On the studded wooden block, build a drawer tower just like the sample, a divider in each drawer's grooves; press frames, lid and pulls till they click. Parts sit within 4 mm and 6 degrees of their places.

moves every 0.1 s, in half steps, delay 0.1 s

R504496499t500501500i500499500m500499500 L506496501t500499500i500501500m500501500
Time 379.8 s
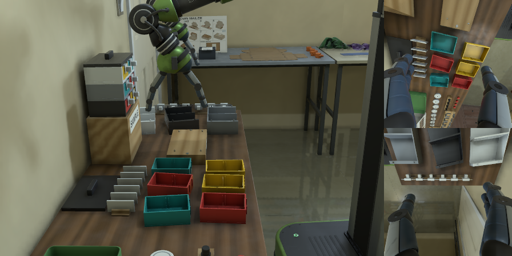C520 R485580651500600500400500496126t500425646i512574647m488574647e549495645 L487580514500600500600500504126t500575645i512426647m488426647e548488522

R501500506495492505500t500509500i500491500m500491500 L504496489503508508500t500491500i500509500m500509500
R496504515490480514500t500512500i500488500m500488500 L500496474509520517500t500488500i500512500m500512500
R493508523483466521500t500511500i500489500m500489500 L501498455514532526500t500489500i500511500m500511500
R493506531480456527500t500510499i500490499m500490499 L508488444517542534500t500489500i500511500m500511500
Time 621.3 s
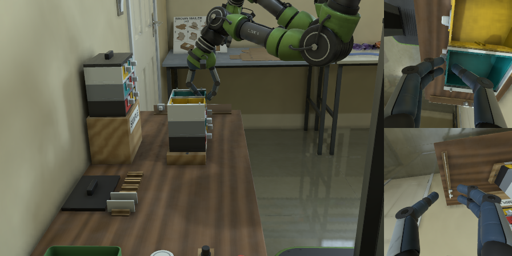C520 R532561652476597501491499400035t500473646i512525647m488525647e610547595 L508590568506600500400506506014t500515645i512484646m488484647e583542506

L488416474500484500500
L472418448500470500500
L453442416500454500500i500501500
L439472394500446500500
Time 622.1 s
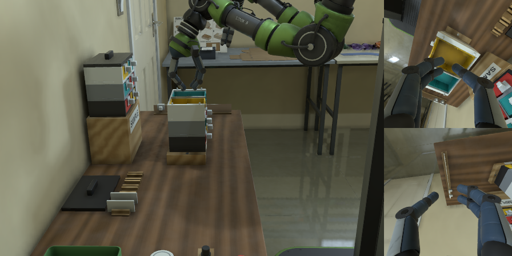C520 R532561651476597501492499400035t500473646i512525647m488525647e610547595 L494577546506600503406507466015t500516645i512485646m488484647e577541504

L427516372498440500500
L425516370498438500500
L425516372500438500500
L425516370500440500500
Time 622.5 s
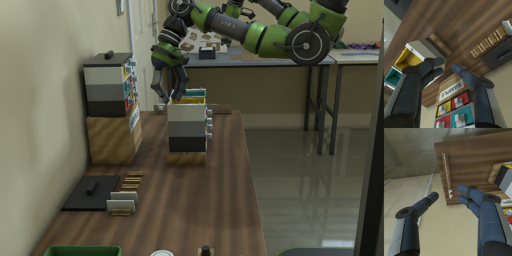C520 R532561652476597501492499400035t500473646i512525647m488525647e610547595 L482579526505600505423507437015t500516645i512485646m488484647e571540500

L425514370500440502500
L427514370498440500500
L427514370498440500500
L427514372498440500500
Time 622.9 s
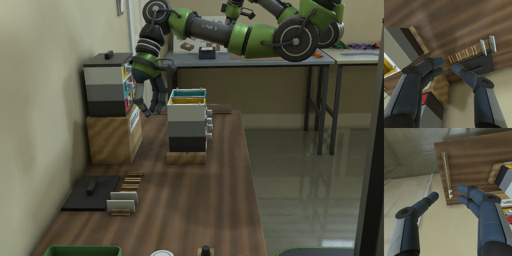C520 R532561651476597501492499400035t500473646i512525647m488525647e610547595 L469582505504600506448508415015t500516645i512485646m488484647e561536496

L428516374498440502500
L431518379498442502500
L443526395498448502500
L457534420500456500500
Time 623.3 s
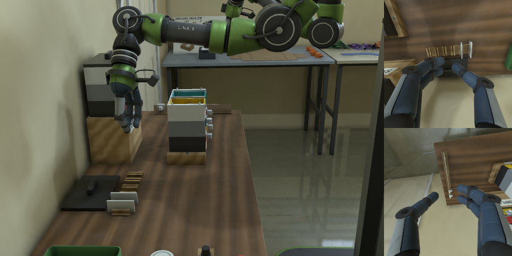C520 R532561651476597501492499400035t500473646i512525647m488525647e610547595 L458585486502600507478507403015t500516645i512485646m488484647e549529491

L476528449500470500500
hold
hold
L502500498
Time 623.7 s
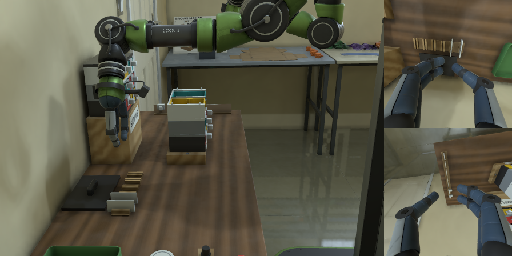C520 R532561651476597501492499400035t500473646i512525647m488525647e610547595 L453589478501600507494507400015t500516645i512485646m488484647e540523488

hold
hold
L502500500
R502506500e498508500 L502506500e498506500
R502520500e498520500 L502520500e498518500
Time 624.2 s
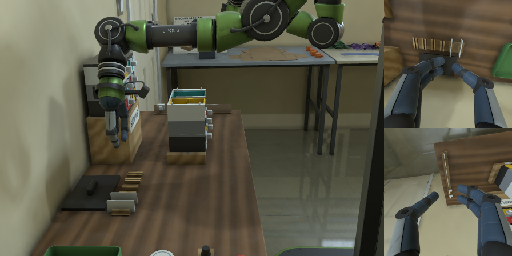C520 R532561651476597501491499400035t500473646i512525647m488525647e610547595 L453590477500600507494507400015t500516645i512485646m488484647e540522488

R502538500e500538500 L502536500e498534500
R502554500e502548500 L502554500e496546501
R502566500e504556497 L502564500e496552501
R502566500e504558497 L502566500e496554501
